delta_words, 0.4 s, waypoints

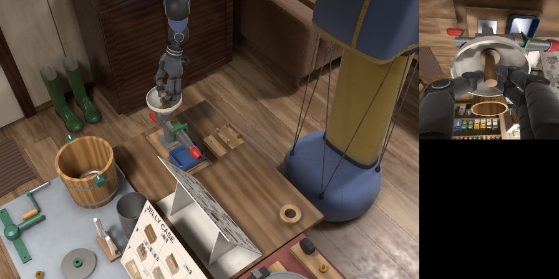R -219 1338 1380, -28 92 -26, 58 -5 -82, 15, tips 0 -19 176, 15 20 178, -15 17 178. Base. Camera 1621, -2 76 65, 100 3 0

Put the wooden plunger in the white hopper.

R down 1 tipaway 0 open 10t500494500i500506500m500506500 B500500500
